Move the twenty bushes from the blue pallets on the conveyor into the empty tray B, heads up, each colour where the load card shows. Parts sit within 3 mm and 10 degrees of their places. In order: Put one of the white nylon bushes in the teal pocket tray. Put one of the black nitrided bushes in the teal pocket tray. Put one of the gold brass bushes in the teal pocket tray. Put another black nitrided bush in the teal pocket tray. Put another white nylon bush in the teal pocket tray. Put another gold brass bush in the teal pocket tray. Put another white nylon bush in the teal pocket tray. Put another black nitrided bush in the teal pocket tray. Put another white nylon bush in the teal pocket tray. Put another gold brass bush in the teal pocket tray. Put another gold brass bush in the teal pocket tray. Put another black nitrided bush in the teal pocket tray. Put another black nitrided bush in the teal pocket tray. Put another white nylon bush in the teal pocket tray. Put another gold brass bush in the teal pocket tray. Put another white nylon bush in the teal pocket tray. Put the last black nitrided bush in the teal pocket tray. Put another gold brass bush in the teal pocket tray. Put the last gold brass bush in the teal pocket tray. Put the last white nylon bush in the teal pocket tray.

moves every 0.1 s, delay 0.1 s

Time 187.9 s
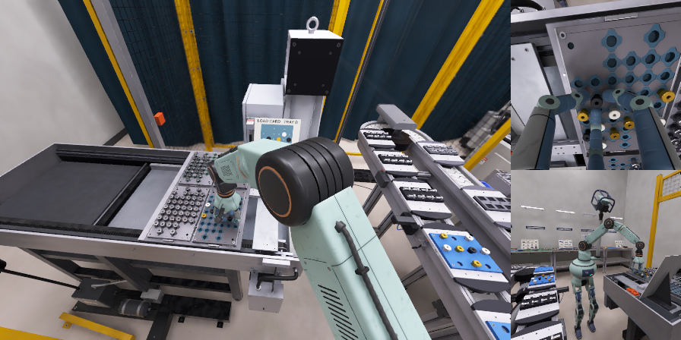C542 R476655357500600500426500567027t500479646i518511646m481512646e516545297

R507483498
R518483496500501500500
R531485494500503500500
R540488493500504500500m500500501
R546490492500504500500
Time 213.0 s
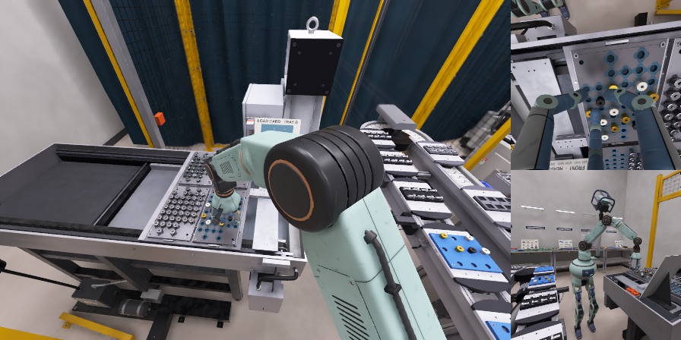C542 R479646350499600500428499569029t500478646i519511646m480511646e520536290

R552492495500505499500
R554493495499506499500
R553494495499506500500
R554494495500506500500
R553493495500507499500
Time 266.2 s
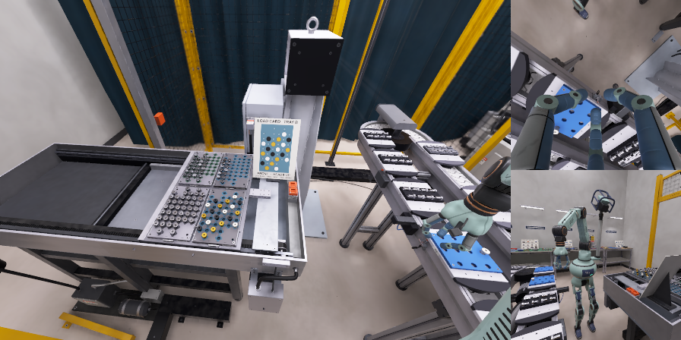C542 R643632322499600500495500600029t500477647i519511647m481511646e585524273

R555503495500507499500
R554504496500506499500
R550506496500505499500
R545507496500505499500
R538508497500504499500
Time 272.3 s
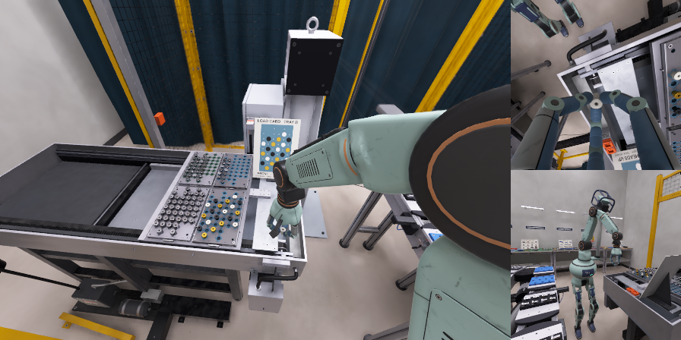C541 R520638333501600500446501584013t500487645i512508645m487508645e543517271

R445506505500494501500
R443506505500494501500
R444506506500495501500
R445507506500495501500
R449508505501496501500
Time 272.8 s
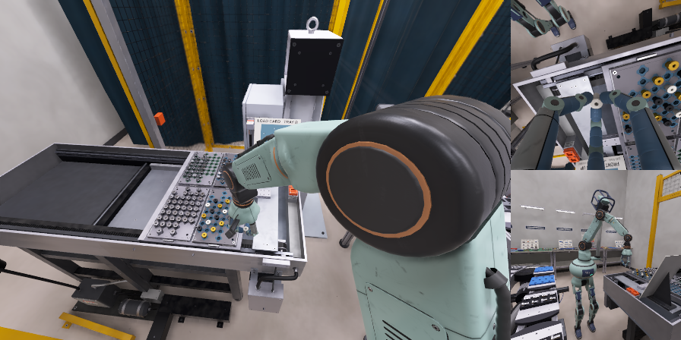C541 R489641336501600499438501578013t500487645i512508645m487508645e529524279

R454509505501497502500
R461510504500497502500
R470510503500498501500
R481510502
R490510501
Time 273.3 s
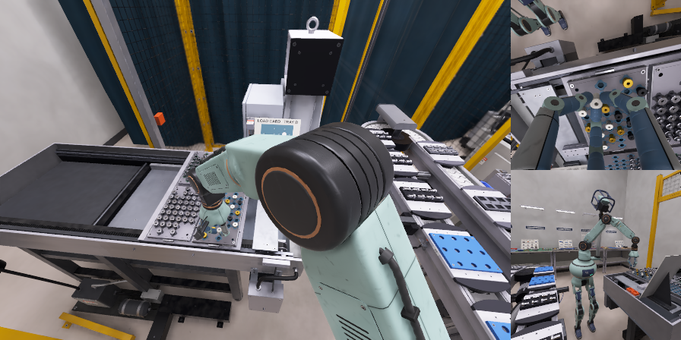C542 R468646338501600500433501575013t500487645i512508645m487508645e516533285

R496506500
hold
hold
R501507500500499500500
R501513500
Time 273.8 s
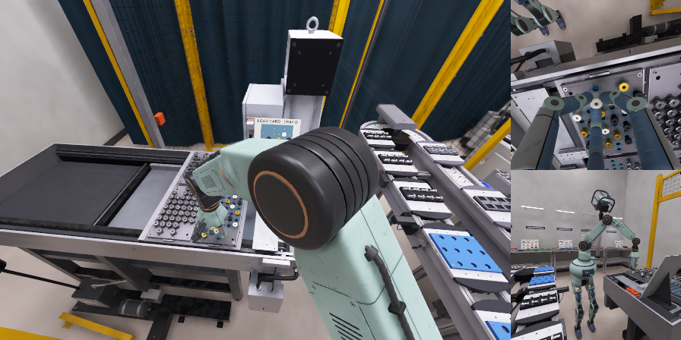C541 R467648338500600500433500575013t500487645i512508645m487508645e514535286

R500513500
R500511500
R500510499
R500507500
R500503500
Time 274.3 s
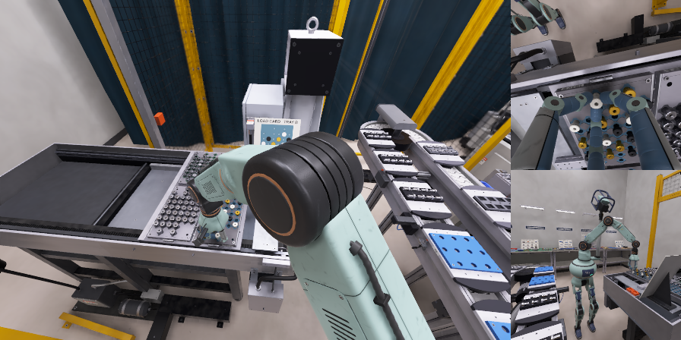C541 R467655338500600500433500574013t500487645i512508645m487508645e512538288

R500501500
hold
hold
R500502500t500508496i489495494m510493494
R500504500t500499500i499500500m501500500
Rt500498500i502501500m498501500
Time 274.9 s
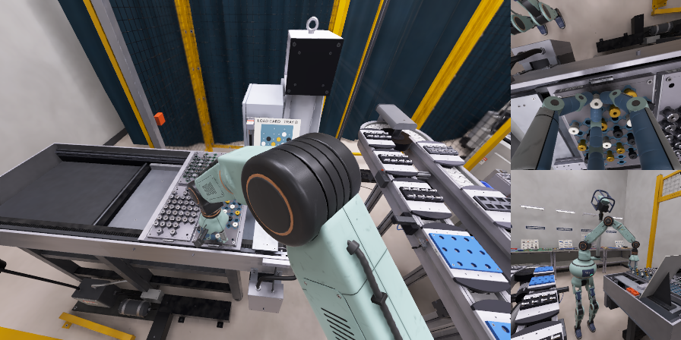C541 R467656338500600500433500574014t500486646i513508646m487508646e512538288

Rt500496500i503502500m497502500
R500497500t500494500i505503500m495503500
R500493500t500494500i505503500m495503500
R500488500t500496501m497501501
R500483500i502501501
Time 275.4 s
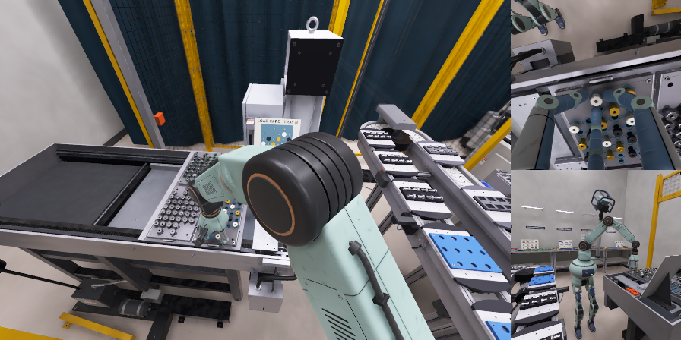C542 R467654338500600500433500574028t500479646i518511646m481511646e512538288

R502477497
R505472494
R506464493
R506459493
R506458493t500499500
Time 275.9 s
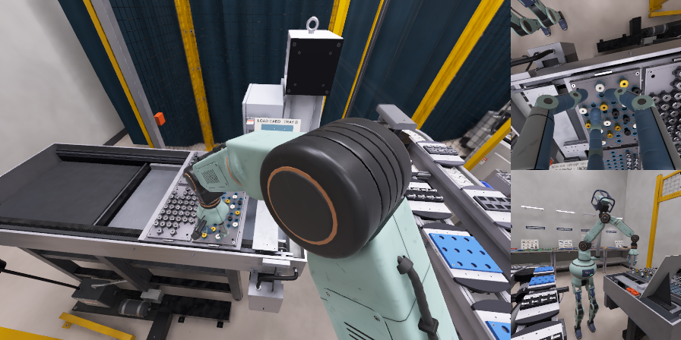C541 R469636335500600500433499574030t500478647i520512647m480511647e519528280

R505461493
R504466494
R504473495
R504481496
R504488496
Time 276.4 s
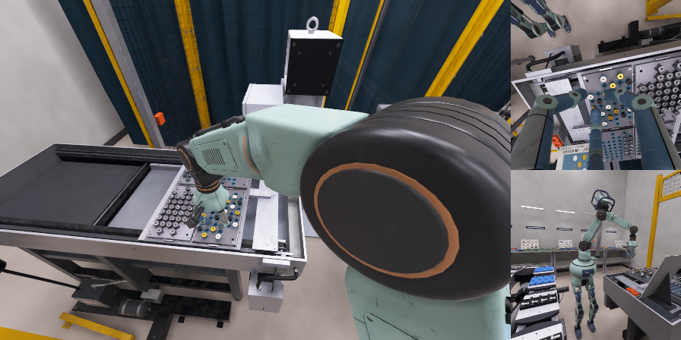C541 R471620332500600500433500574030t500477647i520512647m480511647e524523274

R503495498
R501498499
R500500500
hold
hold
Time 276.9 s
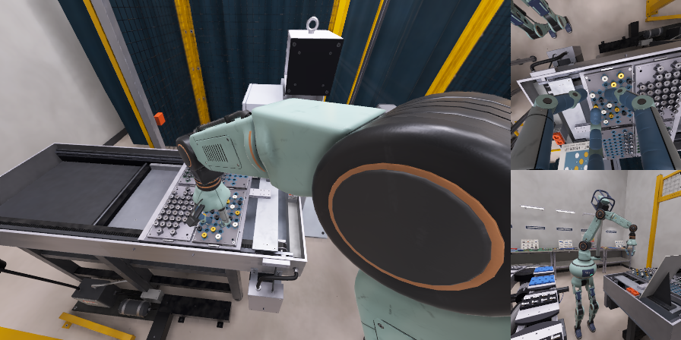C541 R472618331500600500433500574030t500477647i520512647m480511647e526521272

hold
hold
hold
hold
hold
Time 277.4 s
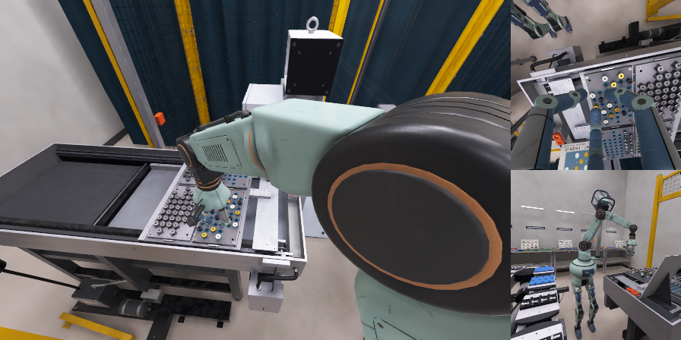C541 R472618331500600500433500574030t500477647i520512647m480511647e526521272

done
